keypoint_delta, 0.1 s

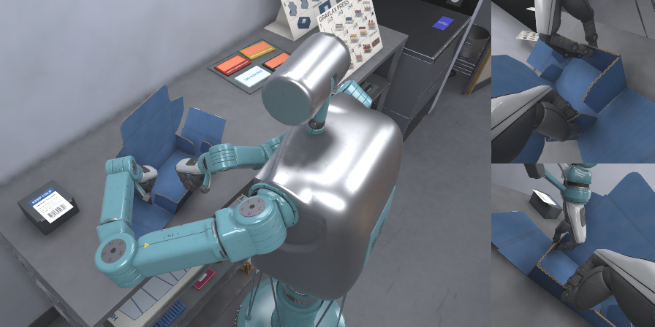R -161 970 807, -9 99 6, -85 -11 52, 0, tips 15 31 124, 20 42 123, 3 44 123. L -299 997 799, -24 97 0, -43 -10 -90, 0, tips 12 -38 125, 22 -49 125, 4 -50 123. Base. Camera 1040, 1 73 68, 100 -2 0

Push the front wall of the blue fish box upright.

R499502500499499501500499501t505526490i499487493m502496497 L506504495494499515494497515t506469486i497518491m500505498 B500500500
